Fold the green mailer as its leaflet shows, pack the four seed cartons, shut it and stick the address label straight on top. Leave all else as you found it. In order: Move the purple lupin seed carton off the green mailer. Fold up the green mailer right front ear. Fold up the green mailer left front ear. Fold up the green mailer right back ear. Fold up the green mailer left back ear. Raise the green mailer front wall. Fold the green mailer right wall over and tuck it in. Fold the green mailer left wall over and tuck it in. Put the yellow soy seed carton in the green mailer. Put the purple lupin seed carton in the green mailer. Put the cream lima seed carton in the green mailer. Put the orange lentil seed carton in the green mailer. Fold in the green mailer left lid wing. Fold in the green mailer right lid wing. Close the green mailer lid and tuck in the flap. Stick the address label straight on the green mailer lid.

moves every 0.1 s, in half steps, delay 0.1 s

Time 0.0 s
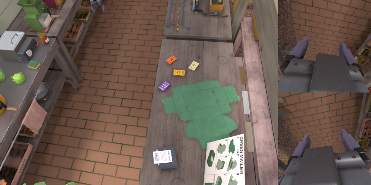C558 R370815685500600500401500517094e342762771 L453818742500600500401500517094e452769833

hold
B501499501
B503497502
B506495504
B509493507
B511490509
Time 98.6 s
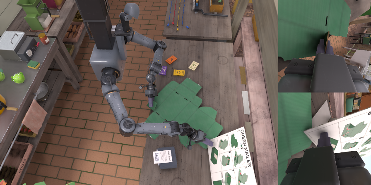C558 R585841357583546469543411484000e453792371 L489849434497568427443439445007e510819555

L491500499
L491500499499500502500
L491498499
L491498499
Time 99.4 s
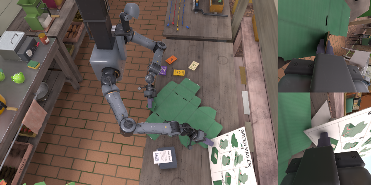C558 R586841357583546469543411484000e453792371 L487849432498567426445438444007e510819553

L491500499500500500500
L491500499
L491500499499498502500
L491500499
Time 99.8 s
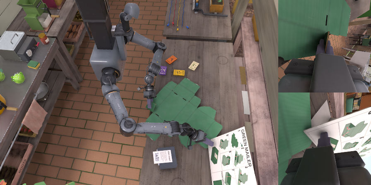C558 R586841357583546469543411484000e453792371 L486849432499568427445439444007e509819552

L491500499
L491498499
L491498499
L492500497499498502500
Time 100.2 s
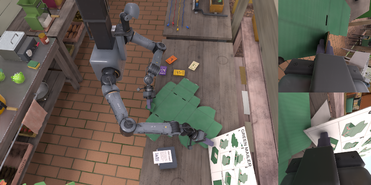C558 R586841357583546469543411484000e453792371 L485849431500568426446438443007e509819551

L492500497
L494500498
L494500498
L494500498500498500500
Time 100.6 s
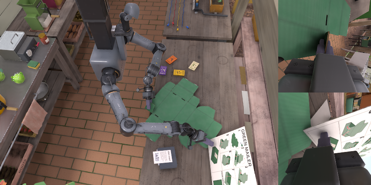C558 R586842357583546469543411484000e454792371 L485849430500568426446438443007e509819550

L492500497
L492498497
L494498498
L494500498497500501500
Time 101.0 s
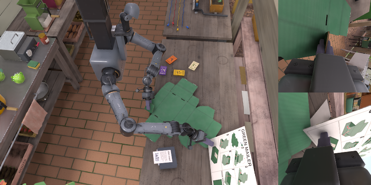C558 R586842357583546468543411484000e454792371 L484849429501568427447438442007e508819548

L494500498
L494500498
L495498497500498500500
L495498497
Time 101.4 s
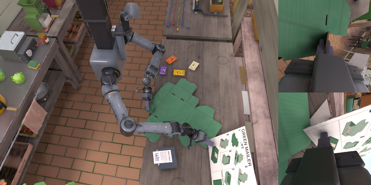C558 R586842357583546468543411484000e454792371 L483849428501568426447438442007e508820548

L493500495
L494500498
L494498498497500501500
L495498497
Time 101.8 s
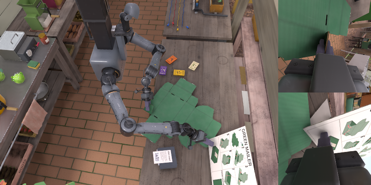C558 R586842357583546468543411484000e454792371 L482849427503568427448438441007e507819546

L493500495499500502500
hold
L494498498500500500500
L494498498
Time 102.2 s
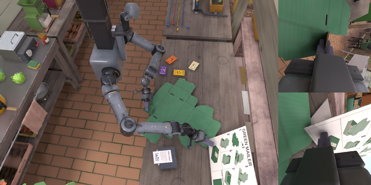C558 R586842357583547468544412484000e454793371 L482849426503568427449438441007e507820545

L493500495497500501500
L495500497497500501500
L496500499
hold
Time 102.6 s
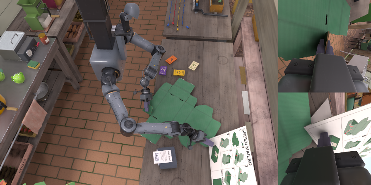C558 R586843357583547468544412484000e454793371 L481849425504568427449438440007e506820544

hold
L498498499
hold
hold
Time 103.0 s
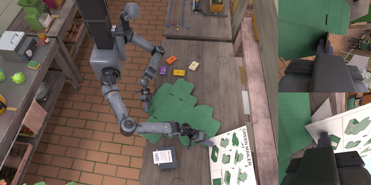C558 R585843357582547468544412484000e454793371 L481848425504568427449438440007e506820543

hold
hold
hold
hold
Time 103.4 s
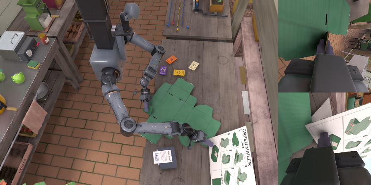C558 R585843357582547468544412484000e454793371 L481848425504568427449438440007e506820544

hold
hold
hold
hold
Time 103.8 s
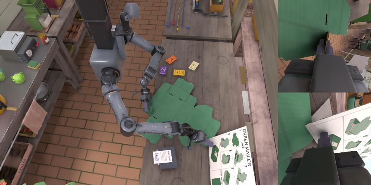C558 R585843357582547468544412484000e454793371 L481848425504568427449438440007e506820544

hold
hold
hold
hold
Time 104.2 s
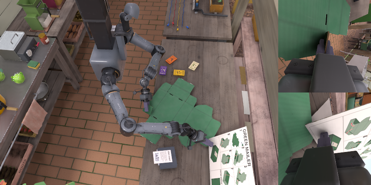C558 R585843357582547468544412484000e454793371 L481848425504568427449438440007e506820544

hold
hold
hold
hold
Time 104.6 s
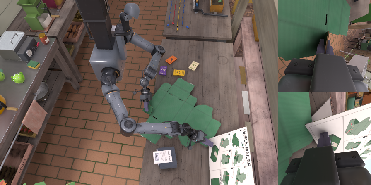C558 R585843357582547468544412484000e454793371 L481848425504568427450438440007e506820544

hold
hold
hold
hold
hold
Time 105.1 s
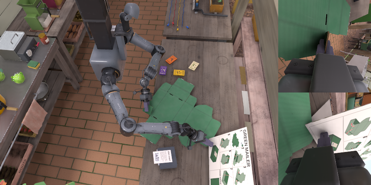C558 R585843357582547468544412484000e454793371 L481848425504568427449438440007e506820544

hold
hold
hold
hold
hold
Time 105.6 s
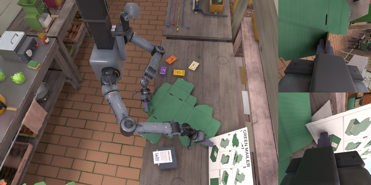C558 R585843357582547468544412484000e454793371 L481848425504568427450438440007e506820544

hold
hold
hold
hold
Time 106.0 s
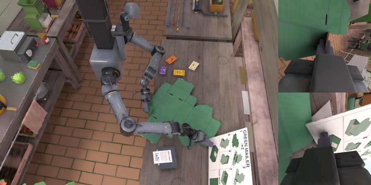C558 R585843357582547468544412484000e454793371 L481848425504568427450438440007e506820544

hold
hold
hold
hold
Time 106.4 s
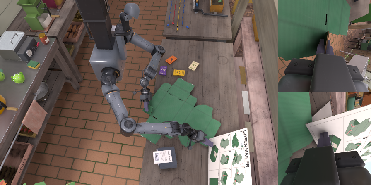C558 R585843357582547468544412484000e454793371 L481849425504568427449438440007e506820544

hold
hold
hold
hold
hold
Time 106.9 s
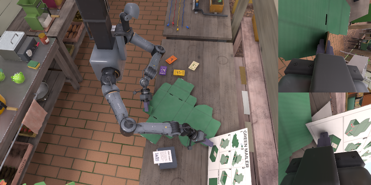C558 R585843357582547468544412484000e454793371 L481849425504568427450438440007e506820544

hold
hold
hold
hold
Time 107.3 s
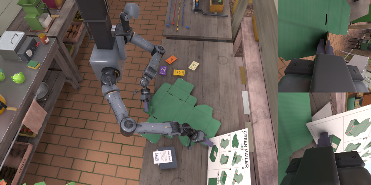C558 R585843357582547468544412484000e454793371 L481848425504568427450438440007e506820543

hold
hold
hold
hold
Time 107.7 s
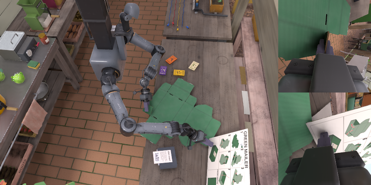C558 R585843357582547468544412484000e454793371 L481848425504568427450438440007e506820543

hold
hold
hold
hold
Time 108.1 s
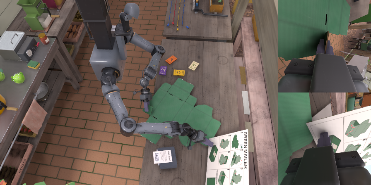C558 R585843357582547468544412484000e454793371 L481848425504568427450438440007e506820544

hold
hold
hold
hold
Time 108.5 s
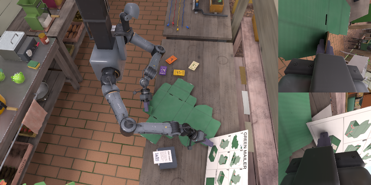C558 R585843357582547468544412484000e454793371 L481848425504568427450438440007e506820543

hold
hold
hold
hold
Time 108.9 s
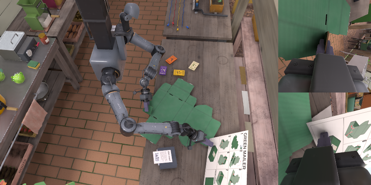C558 R585843357582547468544412484000e454793371 L481848425504568427450438440007e506820544

hold
hold
hold
hold
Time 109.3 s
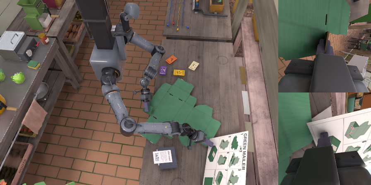C558 R585843357582547468544412484000e454793371 L481848425504568427450438440007e506820544

hold
L500500500
L500500500498500499500
hold
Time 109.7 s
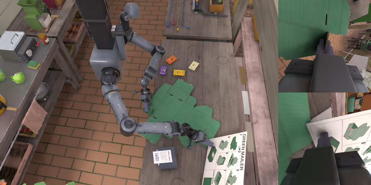C558 R585843357582547468544412484000e454793371 L481848425504568426450438440007e506820544

hold
hold
hold
hold
